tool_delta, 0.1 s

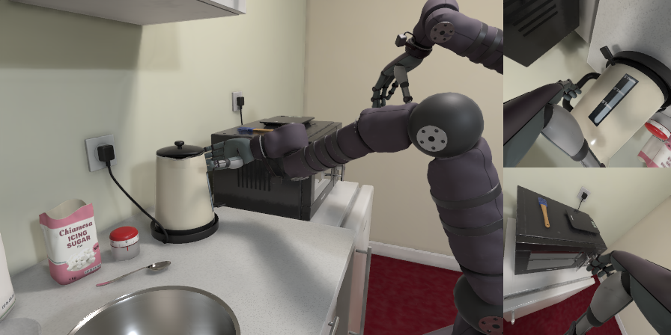R 402 82 935, 0 100 0, -33 0 95, 114, tips 15 -24 137, 21 109 141, 4 109 141, -13 110 136, -28 111 118. L -139 220 794, -91 10 -41, 36 -30 -88, 114, tips 15 48 121, 21 -134 123, 4 -134 124, -13 -134 118, -31 -134 100. Camera 391, 0 27 96, 100 1 0

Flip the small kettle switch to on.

R500500500500500500500 L540506474505528498500t500501500i500501500m500500500r500500500l500500500
